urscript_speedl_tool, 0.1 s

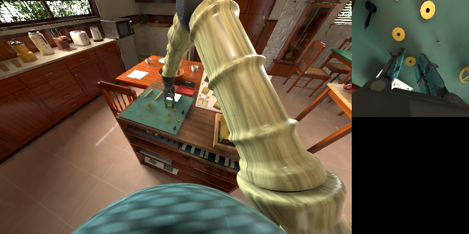R -48 574 698, 0 100 0, -100 0 -2, 36. Base. Camera 606, 0 71 70, 100 0 0

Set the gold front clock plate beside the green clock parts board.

speedl(in_tool([0.009, -0.010, -0.103, 0.00, 0.09, 0.08]), a=5)
rq_move(172)
set_base([0.000, 0.000, 0.00])
